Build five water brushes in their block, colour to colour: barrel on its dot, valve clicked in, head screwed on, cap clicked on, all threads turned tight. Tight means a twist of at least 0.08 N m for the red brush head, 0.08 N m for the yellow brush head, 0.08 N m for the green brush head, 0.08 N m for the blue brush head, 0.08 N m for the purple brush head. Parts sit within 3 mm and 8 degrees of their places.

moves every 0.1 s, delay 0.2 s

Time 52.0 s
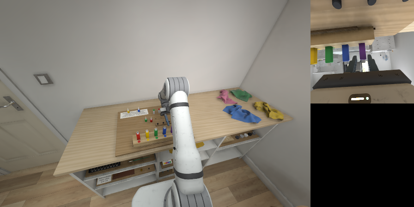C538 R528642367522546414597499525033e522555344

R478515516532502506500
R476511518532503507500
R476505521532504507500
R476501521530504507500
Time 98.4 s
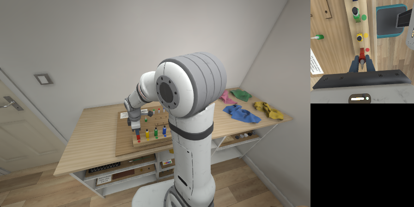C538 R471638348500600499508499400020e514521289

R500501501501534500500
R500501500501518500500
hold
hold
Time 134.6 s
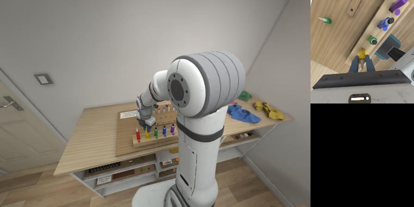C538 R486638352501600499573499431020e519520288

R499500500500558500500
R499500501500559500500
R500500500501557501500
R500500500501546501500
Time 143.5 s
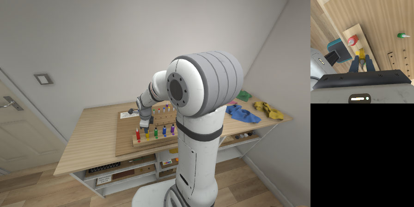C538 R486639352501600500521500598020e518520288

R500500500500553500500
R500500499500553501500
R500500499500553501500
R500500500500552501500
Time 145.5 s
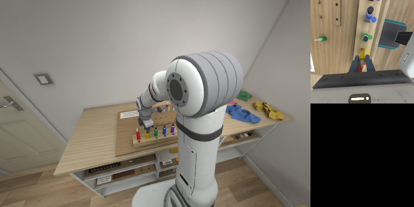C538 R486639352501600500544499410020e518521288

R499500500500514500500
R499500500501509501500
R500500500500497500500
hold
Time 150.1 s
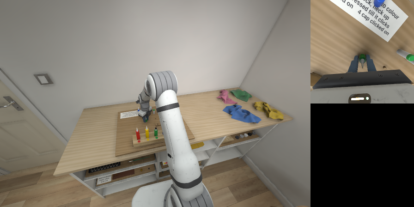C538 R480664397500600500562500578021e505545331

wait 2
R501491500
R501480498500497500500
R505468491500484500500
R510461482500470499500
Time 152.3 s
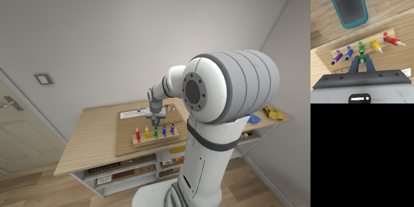C538 R500630356500600500400500501020e524519283

hold
hold
hold
hold
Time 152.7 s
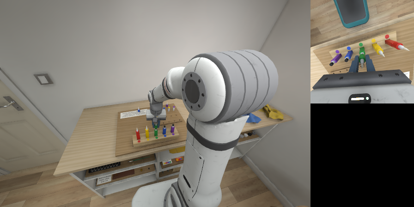C538 R501632355500600500400500497020e524519283

hold
R500500501
R500501502
R500503501
R500505500
R500507500
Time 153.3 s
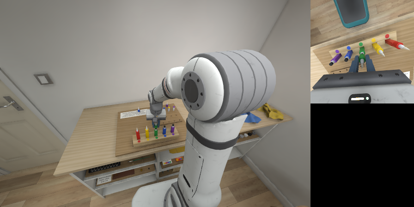C538 R500633356500600500400500497020e524519283

R500509501
R500509501
R500507500
R500504499
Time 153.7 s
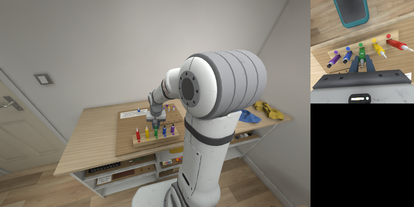C538 R500636356500600500400500497020e523520285

R500502500500502500500
R500501500500512500500
R500501500500525500500
R500501500501540500500
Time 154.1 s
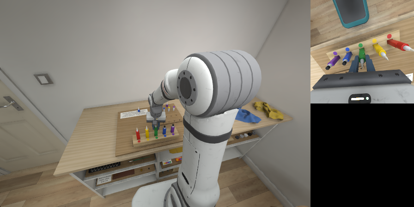C538 R500638356500600500400500501020e523520287

R501501500500552501500
R501501500500558501500
R500501500500559500500
R500501500500559500500
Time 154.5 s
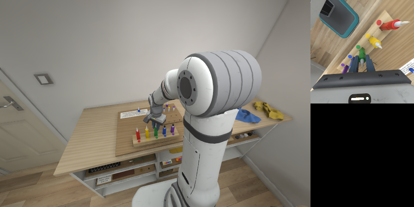C538 R501638356500600500420500560020e523520287

R500501500500559500500
R500501500500559501500
R500501500501559501500
R500501500501559500500
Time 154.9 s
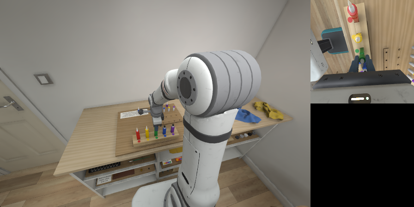C538 R501638356500600500495500600020e523520287

R499501500500559500500
R499501500500559501500
R500501500501559501500
R500501500501559501500
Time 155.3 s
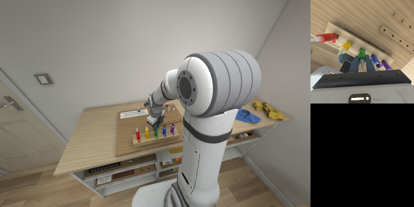C538 R501638355501600500574500567020e523520287

R500501501500559501500
R500501501500559501500
R500501501501559501500
R500501501501559500500
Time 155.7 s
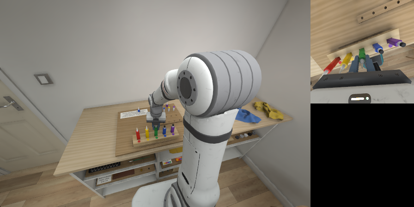C538 R501638355500600500600500497020e523520287

R500501500500559500500
R500501501500558501500
R500501500501558501500
R500501500501559500500
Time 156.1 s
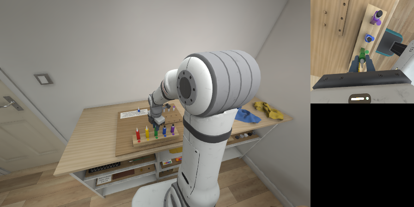C538 R501638355500600499552499415020e523520287

R500501501501559500500
R500501501500559501500
R500501500501557501500
R500501500501546500500
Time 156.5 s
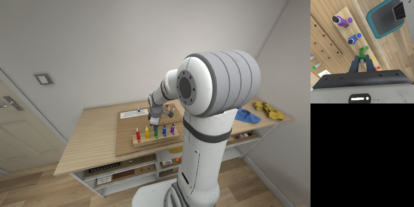C538 R501638355500600500468500405020e523520287

R500501500501533500500
R500501501500518500500
R500501501500507500500
hold
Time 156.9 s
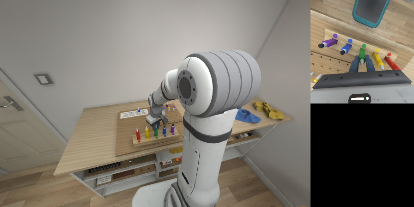C538 R501638355500600500421500438020e523520287

hold
R500501500501487500510
R500501500501473500507
R500501500500458500500
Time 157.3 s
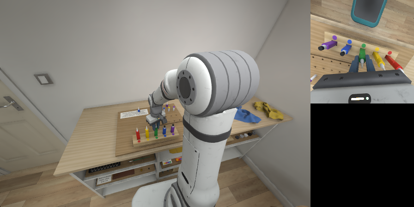C538 R500638355500600499418500443020e523520287

R500501500500447500500
R500500500500443500500
R500499500501442500500
R500499500500441499500
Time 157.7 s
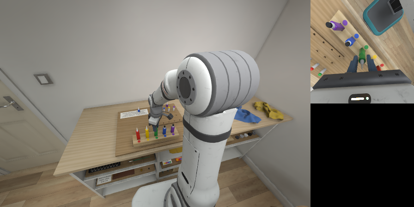C538 R500638355500600500472500404027e523520287

R500500500500441499500
R500500500500442500500
R501500500500442500500
R500500500500442499500
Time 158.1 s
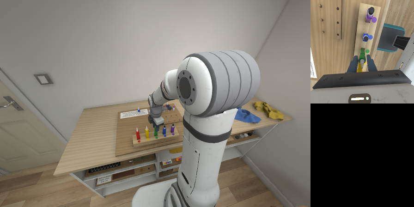C538 R500638355500600500556500417027e523520287

R500500500500442499500
R500500500500441499500
R500499500500441500500
R500499500500442500500
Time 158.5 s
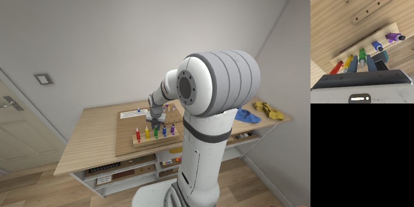C538 R501638355500600500598500479027e523520287

R500500500500442499500
R500500500500442499500
R500500500500442499500
R500500500500442499500
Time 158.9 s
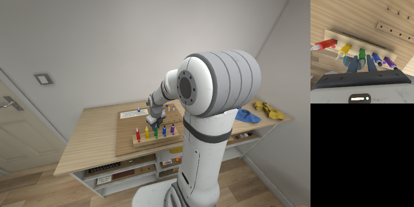C538 R500638355500600500578500562027e523520287

R500500500500441499500
R500500500500441500500
R500500500500442500500
R500500500500442499500
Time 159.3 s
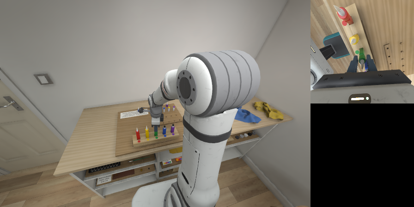C538 R500638356500600500491500600027e523520287

R500500500500442499500
R500500500500442500500
R501500499500443500500
R500499499500453499500
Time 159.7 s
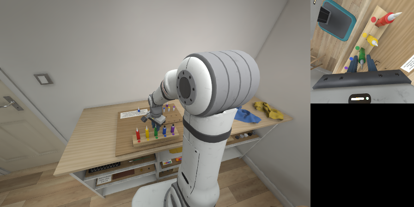C538 R500638356500600500418500557027e523520287

R500499500500469500473
R500500501500495500500
R500500500500519500500
R500500500500539500500
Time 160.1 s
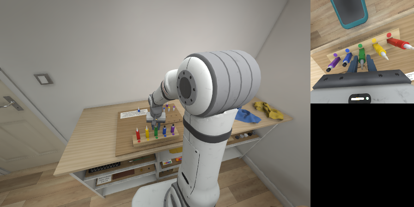C538 R501638355500600500400500503022e523520287

R500500500500552501500
R500500500500558501500
R500500500500559500500
R500500500500558500500
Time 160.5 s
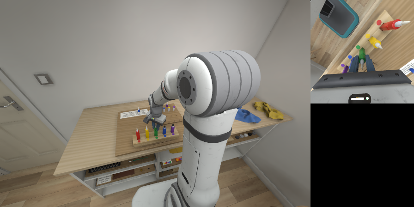C538 R501638355500600500421500561020e523520287

R500500500500558501500
R500500500501559501500
R500500500500559500500
R500500500500558500500
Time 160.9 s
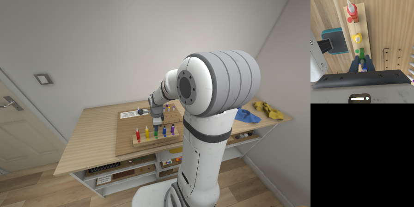C538 R501638355500600500485500599020e523520287

R500501501500558501500
R500500500501558501500
R500500500501559500500
R500500501501559500500
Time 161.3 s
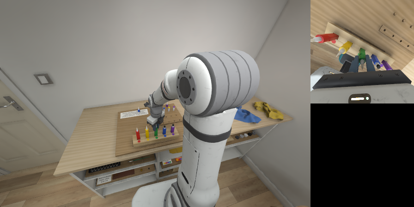C538 R501638355500600499567500575020e523520287

R500500501500558501500
R500500501500558501500
R500500500501558500500
R500500500501559500500
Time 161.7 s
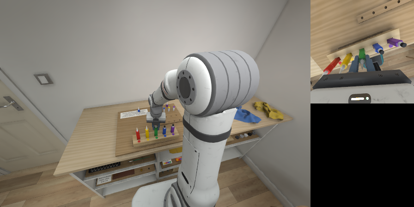C538 R501638355500600499599500486020e523520287

R500500500501559501500
R500500501501558501500
R500500501500558500500
R500500501500558500500
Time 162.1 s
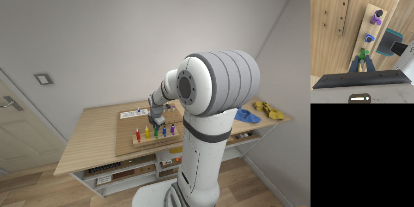C538 R501638355500600500552500415020e523520287

R500500500501559500500
R500500500501559500500
R500500500501556500500
R500500501501546500500
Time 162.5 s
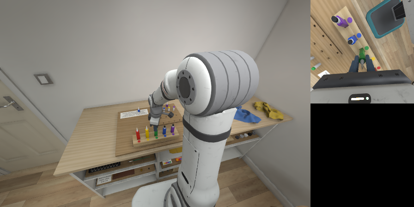C538 R500639355500600500467500405020e523520288

R500500500501531500510
R500500500500506500507
R500500501500481500500
R500500500500460500500
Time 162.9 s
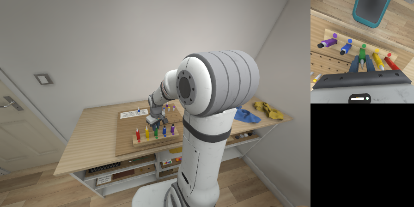C538 R500639355500600500422500438020e523520287

R500500500500447500500
R501500500500441500500
R501500500500440499500
R500500500500441499500
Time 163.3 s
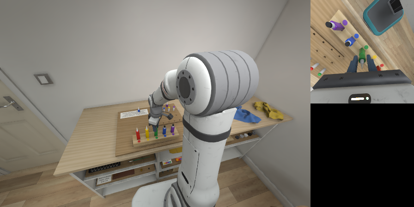C538 R500639356500600500473500404027e523520288

R499500500500441500500
R500500500500441500500
R501500500500441500500
R500500500500441499500
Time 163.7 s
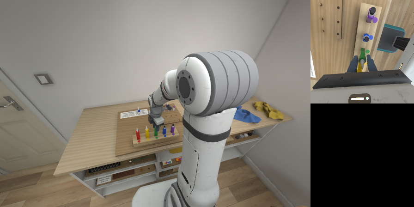C538 R500639355500600500558500419027e523520288

R500500500500441499500
R500499500500440500500
R500499499500440500500
R500500500500441499500
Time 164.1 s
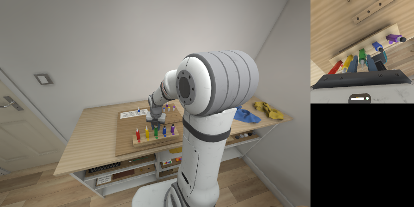C538 R501639355500600500600500494027e523520287

R500500500500441499500
R500500500500441499500
R500500500500441500500
R500500500500441500500
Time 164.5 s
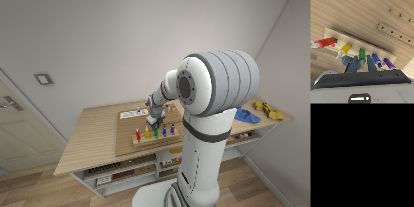C538 R501639355500600500567500574027e523520287

R500500500500441499500
R500500500500440499500
R500500500500442499500
R500500500500453500500
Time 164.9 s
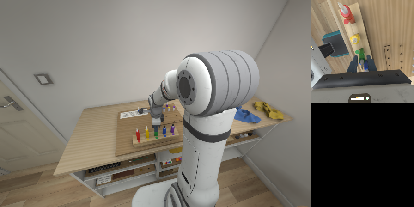C538 R501639355500600500496500600027e523520287

R500499500500466500500
R500499500500482500500
hold
hold
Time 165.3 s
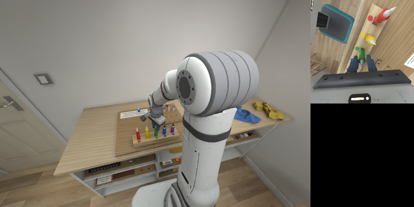C538 R500639356500600500430500571027e523520288

R500500500500513500473
R500500500500527500500
R500500500500541500500
R500500500500553501500
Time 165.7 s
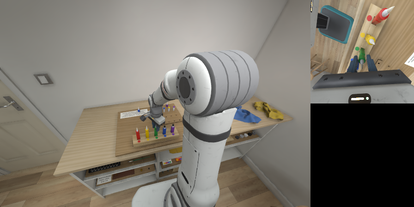C538 R500639356500600500438500579024e523520287

R500500500500558501500
R500500500500559500500
R500500500500559500500
R500500500500560501500
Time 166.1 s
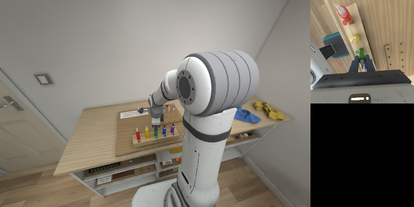C538 R500639355500600500501500600020e523520287

R500500500501560501500
R500500500501559501500
R499500500500559501500
R500500501500559501500
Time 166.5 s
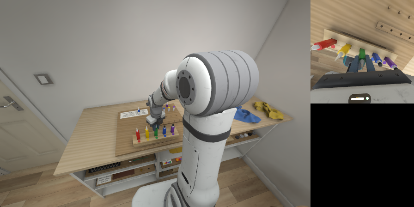C538 R501639355500600500585500553020e523520288

R500500501500559501500
R500500500501560501500
R500500500501560500500
R500500500501559500500
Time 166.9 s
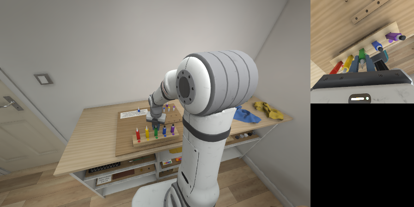C538 R501639355500600499595500468020e523520288

R500500501500559501500
R500500501500559501500
R500500501501560500500
R500500500501560500500
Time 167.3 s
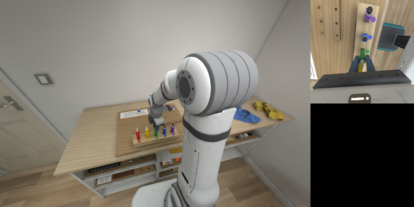C538 R501639355500600499534499406020e523520288

R500500500501559501500
R500500500501557501500
R500500501501547500500
R500500501500532500510
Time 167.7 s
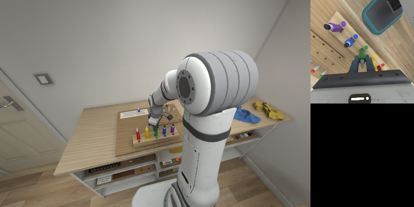C538 R501639355500600500449499414020e523520288

R500500501500506500507
R500500500501481500500
R500500499501460500500
R500500500500447499500
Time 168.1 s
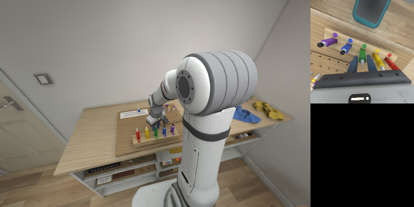C538 R501639356500600499423500436027e523520288

R500500501500441499500
R500500500500440500500
R500500499500441500500
R500500500500441499500
